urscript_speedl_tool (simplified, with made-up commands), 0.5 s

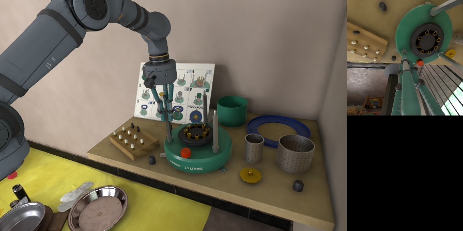R -61 351 665, 0 100 0, 93 0 37, 14. Base. Camera 523, -5 46 88, 99 11 0

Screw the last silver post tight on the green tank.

speedl(in_tool([0.000, 0.000, 0.000, 0.01, 0.00, 2.06]), a=5)
rq_move(239)
set_base([0.000, 0.000, 0.000])
